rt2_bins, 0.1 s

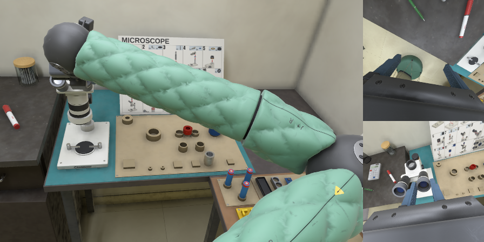R 747 -132 312, 70 19 -69, 24 -97 -2, 34. L 672 238 254, 0 0 -100, 50 -87 0, 110. Camera 117 -381 680, 81 0 -59, 7 -99 10

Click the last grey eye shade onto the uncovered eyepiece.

0 127 128 130 128 128 128 200 128 128 128 128 128 128 0
